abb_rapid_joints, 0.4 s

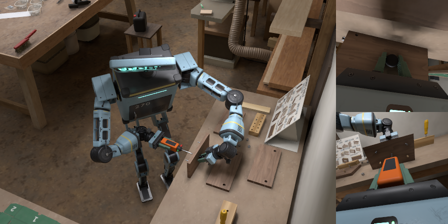R joints 77 23 -123 125 -61 -82 -79, 320 39 844, 78 63 1, 63 -78 -1, 42. L joints 105 36 -97 74 128 -87 -109, 478 166 843, -54 -45 -71, 63 -77 0, 30. Torso joints 405. Base. Camera 1560 -361 2312, -70 22 -68, 35 94 -5
T_ROB_R: MoveAbsJ [76.6,22.8,-123.4,125.4,-61.5,-81.5,-79.3], vmax, fine, tool0;
T_ROB_R: g_MoveTo 41.8;
T_ROB_L: MoveAbsJ [105.3,35.9,-96.7,74.0,128.3,-86.7,-108.7], vmax, fine, tool0;
T_ROB_L: g_MoveTo 30.3;
Set_torso [404.6];
Set_base [0.0,0.0,0.0];

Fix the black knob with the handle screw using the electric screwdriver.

T_ROB_R: MoveAbsJ [76.8,22.4,-122.8,124.7,-61.0,-81.0,-79.0], vmax, fine, tool0;
T_ROB_R: g_MoveTo 31.8;
T_ROB_L: MoveAbsJ [105.2,36.2,-96.6,75.3,128.1,-86.1,-107.9], vmax, fine, tool0;
T_ROB_L: g_MoveTo 0.4;
Set_base [0.1,0.1,0.0];
